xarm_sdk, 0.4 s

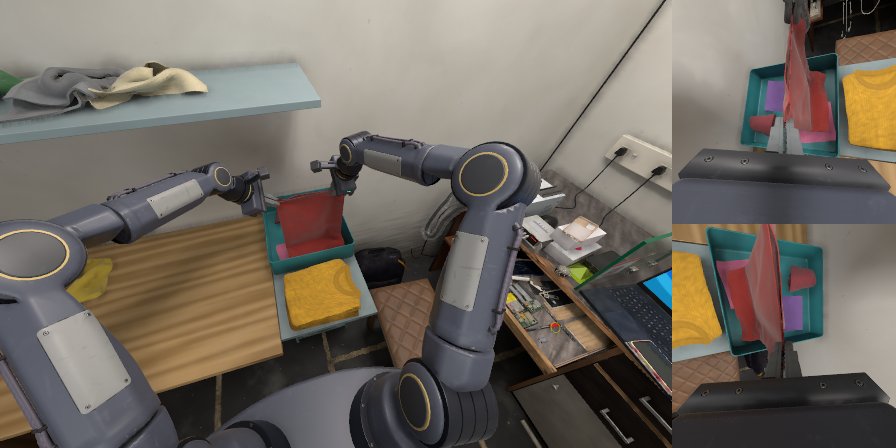R 640 -183 1067, 43 16 -89, 90 0 44, 3. L 641 3 1064, 37 -54 -76, -90 0 -44, 2. Base. Camera 51 -22 1570, 65 -19 -73, -28 -96 0
right.set_servo_cartesian([640.3, -183.2, 1066.7, 153.7, -8.3, 94.1])
right.set_gripper_position(21)
left.set_servo_cartesian([641.0, 3.4, 1064.2, -149.8, -29.0, -105.7])
left.set_gripper_position(18)
base.move(0.0, 0.0, 0.0)

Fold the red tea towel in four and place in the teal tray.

right.set_servo_cartesian([669.4, -183.9, 1037.8, 151.1, -8.1, 94.2])
right.set_gripper_position(0)
left.set_servo_cartesian([670.8, 4.5, 1036.4, -147.7, -27.8, -106.4])
base.move(-0.1, 0.0, 0.0)
